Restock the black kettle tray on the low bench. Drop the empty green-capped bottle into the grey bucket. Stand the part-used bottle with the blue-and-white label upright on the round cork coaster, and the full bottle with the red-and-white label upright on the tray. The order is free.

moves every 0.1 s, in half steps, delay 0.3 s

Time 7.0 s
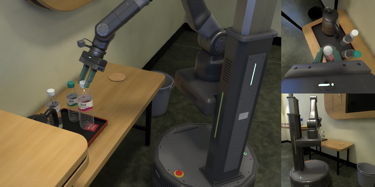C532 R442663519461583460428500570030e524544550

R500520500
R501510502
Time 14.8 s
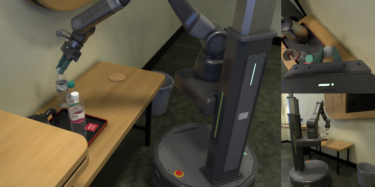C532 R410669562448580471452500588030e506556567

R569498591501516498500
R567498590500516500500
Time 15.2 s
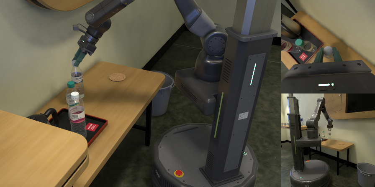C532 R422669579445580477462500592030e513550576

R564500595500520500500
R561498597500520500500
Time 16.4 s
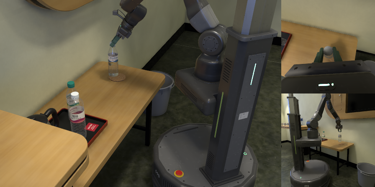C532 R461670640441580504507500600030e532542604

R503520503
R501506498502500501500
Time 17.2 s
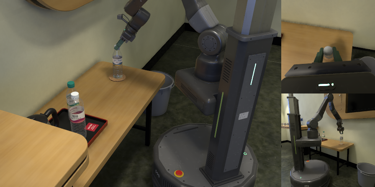C532 R466678649441580508514500599030e530546612

R501502498
hold
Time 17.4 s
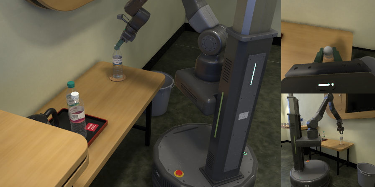C532 R467678649441580508514500599030e530546612

hold
hold
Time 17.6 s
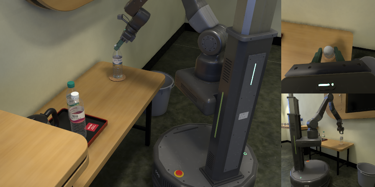C532 R467678648441581508514500599051e530546612

hold
hold
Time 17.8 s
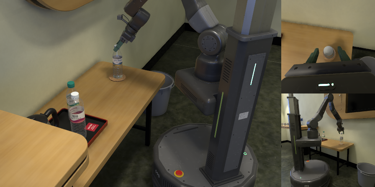C532 R466679648441581508514500599064e530547612

hold
hold
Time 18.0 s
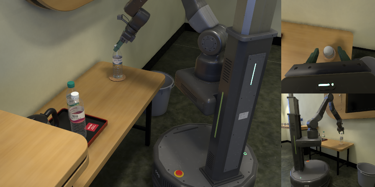C532 R466679648441581508514500599064e530547612

R503498497
hold
R501498498
hold
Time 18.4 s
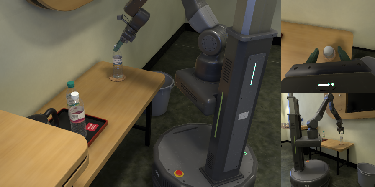C532 R466679648441581508514500599064e530547612

R502496501
R509476498
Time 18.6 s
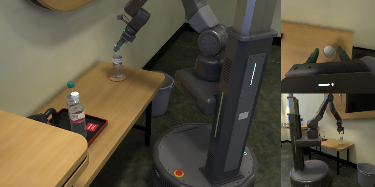C532 R467678648441581508514500599064e530547612

R514456495
R512446485500498500500
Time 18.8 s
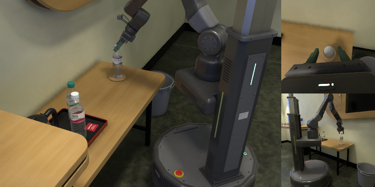C532 R466678648441581508514500599064e530547612

R504450468500494500500
R487462439500488500500
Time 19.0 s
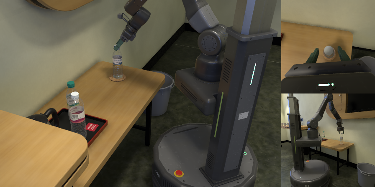C532 R467675648441581508514500599064e531545611

R472476410500480500500
R460490394500476500500
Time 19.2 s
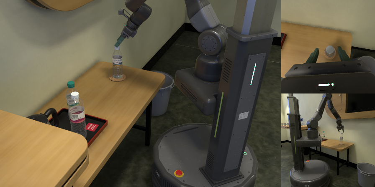C532 R468670646441581507513500599064e535542607

R456496391500474500500
R456500391500474500500
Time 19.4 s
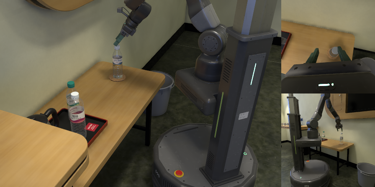C532 R466666639441581504507500600064e537539603

R458500392499474502500
R458500392499474502500
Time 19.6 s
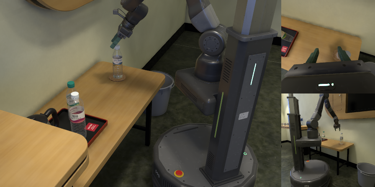C532 R461666627441581499498500600064e536538597

R456498391500474500500
R456498391498474499500
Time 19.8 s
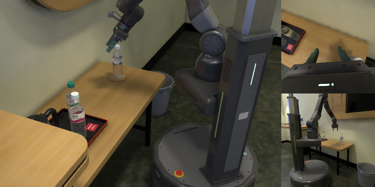C532 R457666615442581494489500599064e534538593

R458500392498476499500
R458500394499476502500
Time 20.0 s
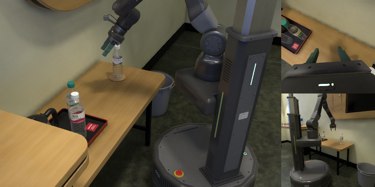C532 R452666604442581488479499598064e531539588

R458498392499476502500
R458498392498478499500
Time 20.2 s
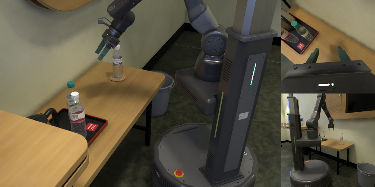C532 R447666592444581482470500595064e529539584

R460500394498478499500
R461498399499480502500
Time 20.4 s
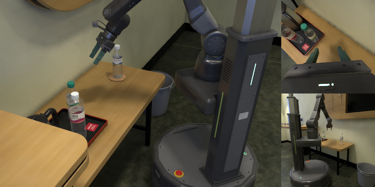C532 R443666583445581479464500593064e526541579

R464498408499482502500
R471498428499486502500
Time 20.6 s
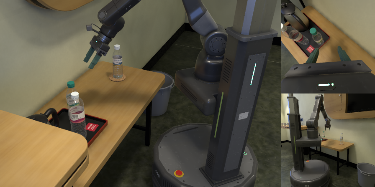C532 R439666572447581474456500590064e523542574

R481500454500490500500
R491498479
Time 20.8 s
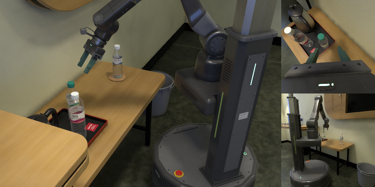C532 R433667558449581469448500585064e521544569

hold
R502498501
